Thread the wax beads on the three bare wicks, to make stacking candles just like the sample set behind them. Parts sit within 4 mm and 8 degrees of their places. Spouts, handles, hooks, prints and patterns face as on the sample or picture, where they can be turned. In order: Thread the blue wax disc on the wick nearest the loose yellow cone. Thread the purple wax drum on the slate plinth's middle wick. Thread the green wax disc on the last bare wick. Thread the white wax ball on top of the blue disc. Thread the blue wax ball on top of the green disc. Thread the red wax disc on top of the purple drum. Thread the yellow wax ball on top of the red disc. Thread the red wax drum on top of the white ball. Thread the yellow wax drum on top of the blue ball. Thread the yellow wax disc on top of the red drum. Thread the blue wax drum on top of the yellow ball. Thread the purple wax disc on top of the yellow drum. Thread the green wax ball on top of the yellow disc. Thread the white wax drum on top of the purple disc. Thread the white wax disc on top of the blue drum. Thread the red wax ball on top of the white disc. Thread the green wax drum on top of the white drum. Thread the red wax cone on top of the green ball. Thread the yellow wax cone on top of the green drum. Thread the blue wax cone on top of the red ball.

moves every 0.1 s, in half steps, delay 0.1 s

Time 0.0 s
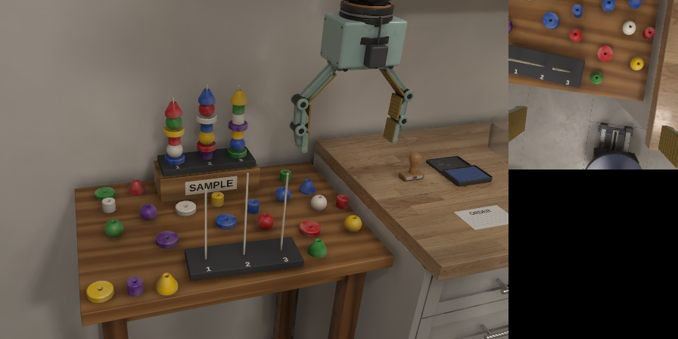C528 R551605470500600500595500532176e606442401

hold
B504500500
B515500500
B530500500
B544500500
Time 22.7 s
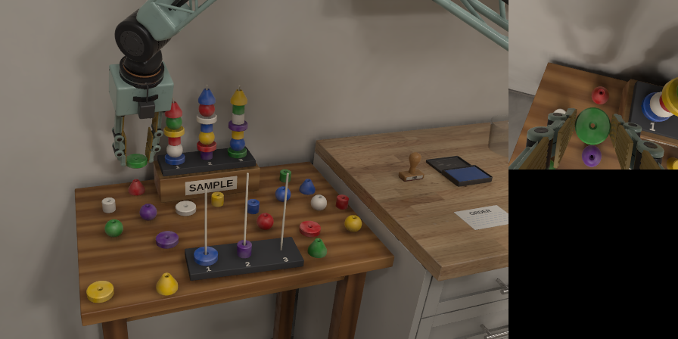C528 R442638522484593533592502539052e537494440

R592450458495522494500
R593452456496522492500
R594456455497522493500
R596460453496522495500
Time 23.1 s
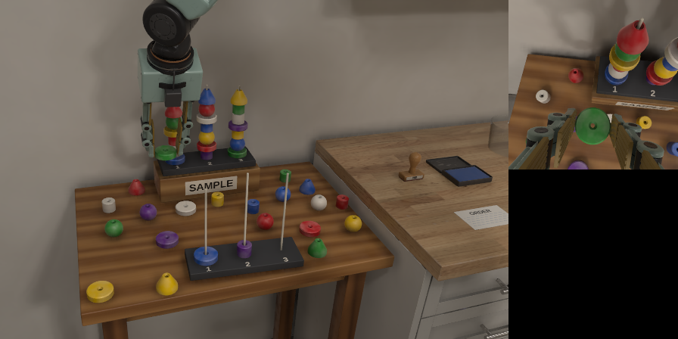C528 R462628513489593534597502525052e547475433

R596462453496522495500
R597466454496522495500
R598468453497522493500
R598472453497522493500
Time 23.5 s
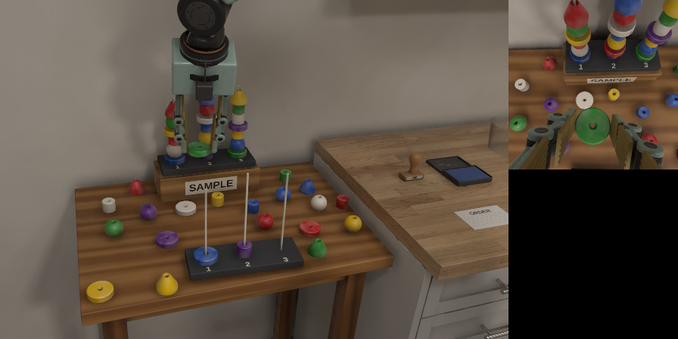C528 R482620503494593535599502511052e558459426

R598476450496522495500
R599480448496522495500
R599486448496520495500
R600492447496518495500
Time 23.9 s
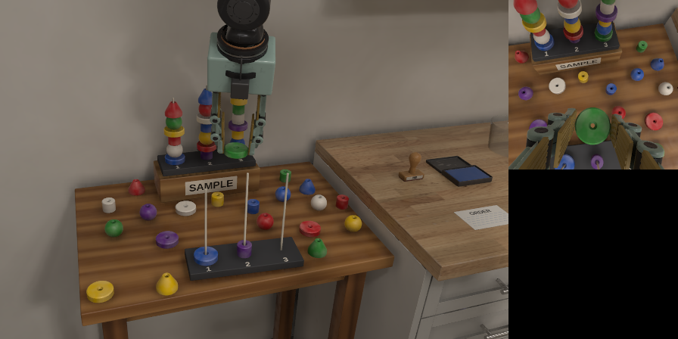C528 R503616492499594535600502497052e568447419

R600498447498514496500
R591502450498510496500
R572508458
R546508474
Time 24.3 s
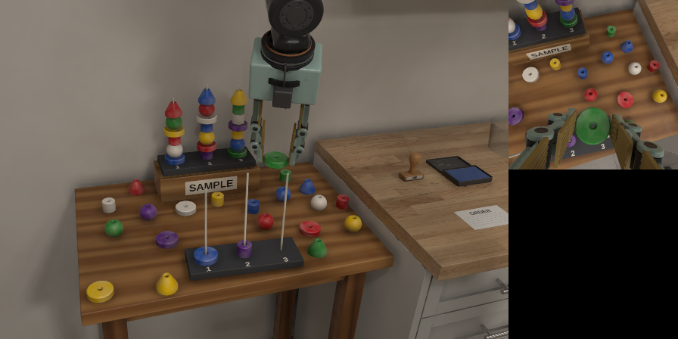C528 R522616481501594535600503491052e577439414

R520506490
R506502499
hold
hold
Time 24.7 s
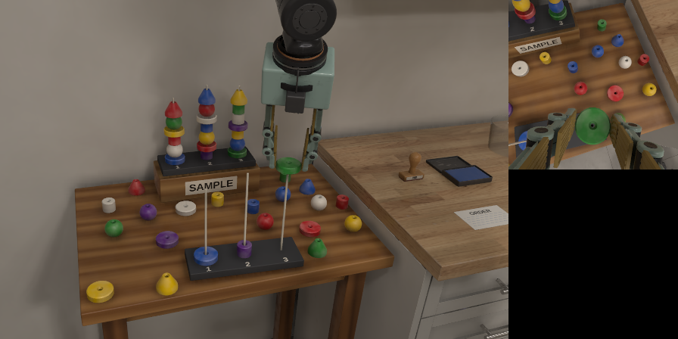C528 R525617479503594534599500490052e577439414

R499506502
R499514502
R500522500
R500526500
